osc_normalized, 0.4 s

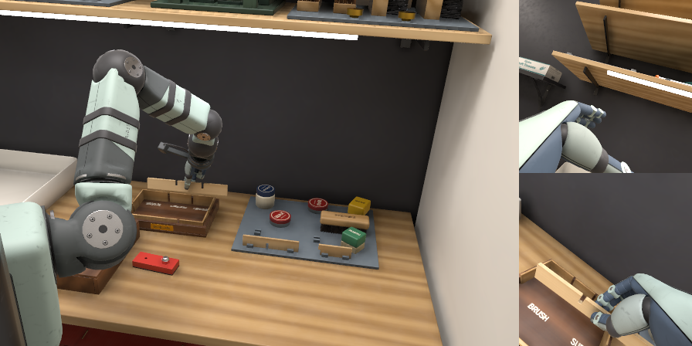R 469 -477 915, 17 26 -95, 84 -54 0, 1, tips 12 31 104, 20 44 105, 5 45 105, -9 36 47. L 542 140 1187, 17 -97 -14, -91 -10 -41, 81, tips 13 10 103, 18 -89 104, 3 -89 105, -11 -90 102. Base. Camera -624 -150 1496, 81 -40 -43, -42 -91 4

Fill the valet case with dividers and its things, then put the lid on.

[0.177, 0.209, -0.230, 0.000, 0.000, 0.000, 1.00, 0.000, 0.000, 0.000, 0.000, 0.000, 0.000, 0.000, 0.000, 0.000, 0.000, 0.000, 0.000, -0.001, 0.002, 0.000, 0.000, 0.000, 0.000, -1.00, 0.000, 0.000, 0.000, 0.000, 0.000, 0.000, 0.000, 0.000, 0.000, 0.000, 0.000, 0.000, 0.000, 0.000, 0.000]
